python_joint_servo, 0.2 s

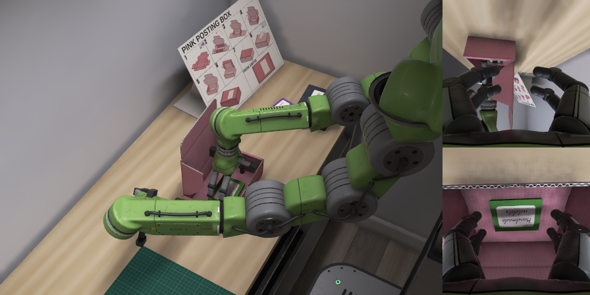R joints -34 13 47 27 33 -104 -27, 501 90 50, 1 0 -100, -7 100 0, 117, tips 18 -67 147, 18 66 147, -18 66 147, -18 -66 147. L joints 31 21 36 35 93 -134 -144, 568 296 150, 13 -70 -70, 98 18 0, 50, tips 18 33 132, 18 -33 132, -18 -33 132, -18 33 132. Torso joints 787. Base. Camera 13 943 1287, 34 -58 -74, -86 -51 0
right.servo_j([-0.601, 0.233, 0.816, 0.463, 0.567, -1.818, -0.468])
right.gripper.move(0.117)
right.move_thumb(0.018, -0.067, 0.147)
right.move_index(0.018, 0.066, 0.147)
right.move_middle(-0.018, 0.066, 0.147)
right.move_ring(-0.018, -0.066, 0.147)
left.servo_j([0.542, 0.364, 0.632, 0.612, 1.629, -2.337, -2.514])
left.gripper.move(0.050)
left.move_thumb(0.018, 0.033, 0.132)
left.move_index(0.018, -0.033, 0.132)
left.move_middle(-0.018, -0.033, 0.132)
left.move_ring(-0.018, 0.033, 0.132)
torso.move(0.787)
base.move(0.000, 0.000, 0.000)

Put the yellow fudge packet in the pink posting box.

right.servo_j([-0.595, 0.101, 0.981, 0.557, 0.666, -2.011, -0.334])
right.gripper.move(0.111)
right.move_thumb(0.018, -0.063, 0.147)
right.move_index(0.018, 0.062, 0.147)
right.move_middle(-0.018, 0.062, 0.148)
right.move_ring(-0.018, -0.062, 0.148)
left.servo_j([0.542, 0.367, 0.617, 0.622, 1.626, -2.334, -2.517])
left.move_thumb(0.018, 0.032, 0.131)
left.move_index(0.018, -0.033, 0.131)
left.move_middle(-0.018, -0.034, 0.133)
torso.move(0.789)
